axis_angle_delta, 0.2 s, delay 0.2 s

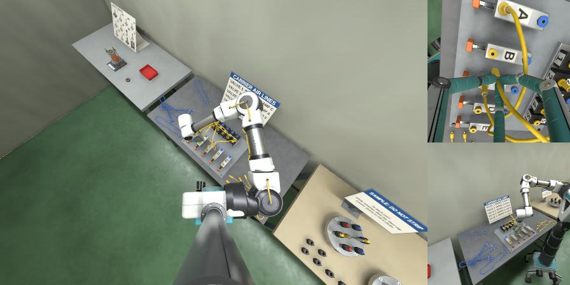R 443 79 137, 2 -21 -98, 50 -85 19, 2, tips 0 -10 199, 5 4 199, -4 4 199. Base. Head -2 69. Camera 33 -6 1143, 36 -1 -93, -4 -100 0

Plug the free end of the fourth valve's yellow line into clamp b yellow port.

position: 0.7 1.6 -2.4; rotation: -0.39 -0.88 0.26 2.0; gripper: 2.1; thumb: 0.0 1.8 -0.7; index: -2.4 -1.5 -1.2; middle: 2.2 -1.4 -1.1
base: 0.0 0.0 0.0
